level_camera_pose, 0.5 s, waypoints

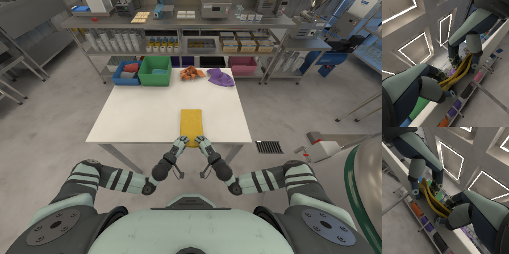R 37 606 307, -36 66 66, -32 -75 58, 21, tips 13 22 105, 18 55 106, 3 55 105, -10 53 103. L -24 605 306, 37 66 65, -32 75 -58, 21, tips 13 -21 105, 18 -55 105, 3 -55 106, -10 -53 102. Base. Head 0 56. Camera 1412, 0 83 56, 100 0 0
R509651327464566566468425558021t500500500i500500500m500500500r500500500 L494651326537566565468575442021t500500500i500500500m500500500r500500500 B500500500 E500500

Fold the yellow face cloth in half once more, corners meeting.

R510650326464566566468425558000t500509500i500488500m500490500r500489500 L493650326538566565467575442000t499490500i500511500m500511500r500511500
